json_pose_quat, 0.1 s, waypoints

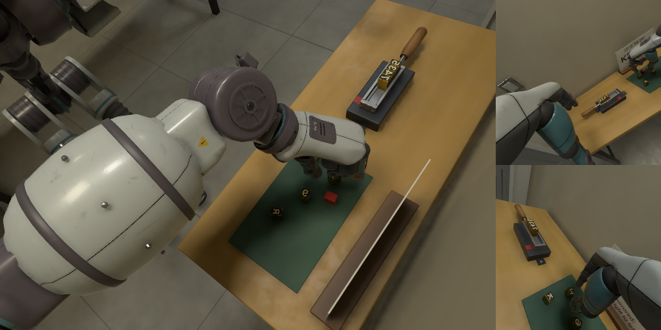R 731 181 66, 2 2 -100, 83 55 3, 13, tips 21 34 153, 23 82 155, 9 55 93. L 537 526 253, 0 0 -100, -100 0 0, 119, tips 21 14 152, 30 -128 154, 6 -130 154. Camera 851 -45 582, -41 26 -87, 76 62 -18
{"right": {"position": [0.731, 0.181, 0.066], "rotation": [0.005, 0.473, 0.881, 0.012], "gripper": 0.013, "thumb": [0.021, 0.034, 0.153], "index": [0.023, 0.082, 0.155], "middle": [0.009, 0.055, 0.093]}, "left": {"position": [0.537, 0.526, 0.253], "rotation": [0.000, -0.707, 0.707, -0.001], "gripper": 0.119, "thumb": [0.021, 0.014, 0.152], "index": [0.030, -0.128, 0.154], "middle": [0.006, -0.130, 0.154]}}

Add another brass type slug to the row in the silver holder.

{"right": {"position": [0.732, 0.179, 0.065], "rotation": [-0.005, 0.326, 0.945, 0.016], "gripper": 0.014, "thumb": [0.021, 0.035, 0.153], "index": [0.023, 0.081, 0.155], "middle": [0.009, 0.054, 0.093]}, "left": {"position": [0.538, 0.527, 0.253], "rotation": [0.000, -0.707, 0.707, 0.000], "index": [0.030, -0.129, 0.154]}}
